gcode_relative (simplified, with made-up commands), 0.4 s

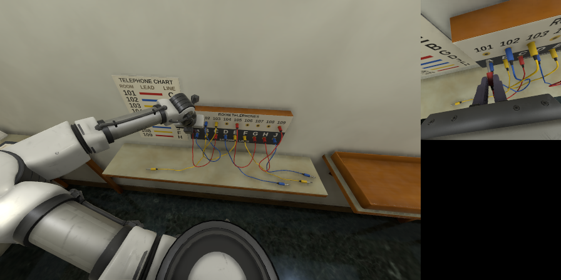R 727 135 264, 53 0 -85, 1 -100 0, 12. Base. Camera 250 8 689, 70 7 -71, 10 -99 0

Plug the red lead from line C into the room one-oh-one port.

G91 G1 X14.5 Y-0.8 Z0.1 A-0.2 B0.0 C-0.8 S0.0
